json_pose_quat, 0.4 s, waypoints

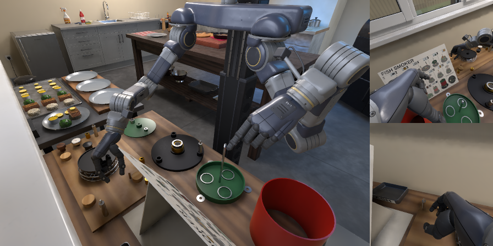R 629 69 102, 4 53 -85, 100 -7 0, 18, tips 15 24 124, 15 70 125, 6 43 74, -10 40 66, -21 39 60. L 372 352 282, -5 -37 -93, -99 13 0, 72, tips 15 12 123, 15 -106 124, 6 -44 75, -10 -40 66, -21 -39 60. Base. Camera 741 526 582, -56 -61 -56, -74 67 0
{"right": {"position": [0.629, 0.069, 0.102], "rotation": [0.187, -0.702, -0.657, -0.202], "gripper": 0.018, "thumb": [0.015, 0.024, 0.124], "index": [0.015, 0.070, 0.125], "middle": [0.006, 0.043, 0.074], "ring": [-0.010, 0.040, 0.066], "little": [-0.021, 0.039, 0.060]}, "left": {"position": [0.372, 0.352, 0.282], "rotation": [0.144, 0.649, -0.736, 0.126], "gripper": 0.072, "thumb": [0.015, 0.012, 0.123], "index": [0.015, -0.106, 0.124], "middle": [0.006, -0.044, 0.075], "ring": [-0.010, -0.040, 0.066], "little": [-0.021, -0.039, 0.060]}, "base": [0.000, 0.000, 0.000]}

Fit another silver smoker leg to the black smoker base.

{"right": {"position": [0.685, 0.059, 0.094], "rotation": [0.184, -0.735, -0.616, -0.216], "thumb": [0.015, 0.023, 0.124], "ring": [-0.010, 0.040, 0.065]}, "left": {"position": [0.371, 0.352, 0.282], "index": [0.016, -0.106, 0.124], "middle": [0.006, -0.043, 0.075], "little": [-0.022, -0.039, 0.060]}, "base": [-0.001, -0.001, 0.001]}
